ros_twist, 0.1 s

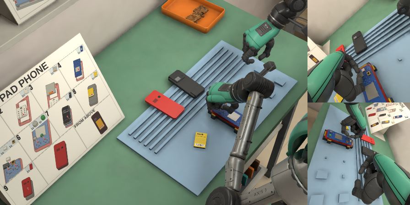R 405 -167 89, 0 1 -100, 43 90 1, 6, tips 17 32 106, 18 62 108, 6 43 74, -10 40 66, -21 39 59. L 397 24 46, 0 -1 -100, -100 -3 0, 2, tips 18 -34 106, 19 -57 108, 6 -44 66, -10 -41 59, -21 -41 54. Base. Camera -29 835 1180, 41 -48 -78, -77 -64 -1

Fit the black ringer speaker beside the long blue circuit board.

right_twist: {linear: {x: 0.000, y: 0.000, z: 0.000}, angular: {x: 0.00, y: 0.00, z: 0.00}}
right_gripper: {position: 0.006}
right_thumb: {thumb_x: 0.000, thumb_y: 0.000, thumb_z: 0.000}
right_index: {index_x: 0.000, index_y: 0.000, index_z: 0.000}
right_middle: {middle_x: 0.000, middle_y: 0.000, middle_z: 0.000}
right_ring: {ring_x: 0.000, ring_y: 0.000, ring_z: 0.000}
right_little: {little_x: 0.000, little_y: 0.000, little_z: 0.000}
left_twist: {linear: {x: 0.003, y: 0.002, z: -0.001}, angular: {x: -0.01, y: -0.01, z: 0.03}}
left_gripper: {position: 0.000}
left_thumb: {thumb_x: 0.000, thumb_y: 0.000, thumb_z: 0.000}
left_index: {index_x: 0.000, index_y: 0.000, index_z: 0.000}
left_middle: {middle_x: 0.000, middle_y: 0.000, middle_z: 0.000}
left_ring: {ring_x: 0.000, ring_y: 0.000, ring_z: 0.000}
left_little: {little_x: 0.000, little_y: 0.000, little_z: 0.000}
cmd_vel: {linear: {x: 0.000, y: 0.000}, angular: {z: 0.00}}
